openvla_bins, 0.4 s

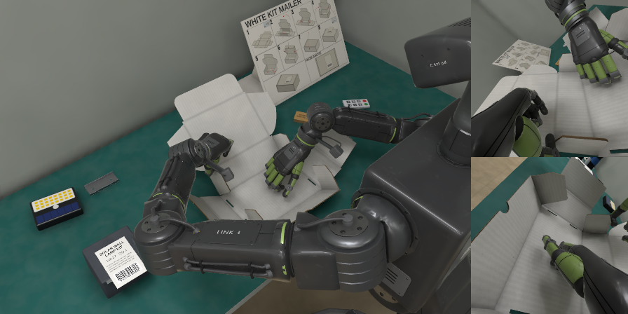R 160 75 1304, 12 64 76, -88 42 -21, 0, tips 64 96 80, 23 81 105, 5 83 110, -13 78 106, -31 68 91. L -43 17 1253, 1 47 88, -52 75 -40, 20, tips 13 -23 106, 17 -72 108, 6 -44 74, -10 -40 66, -21 -39 60. Base. Camera 989, 0 -70 -71

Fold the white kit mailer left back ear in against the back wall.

128 128 127 128 128 128 0 128 128 128 128 128 128 128 128 128 128 128 128 128 128 128 159 158 104 156 135 146 63 130 129 129 128 128 128 128 128 128 128 128 128 128 128 128 128 128 128
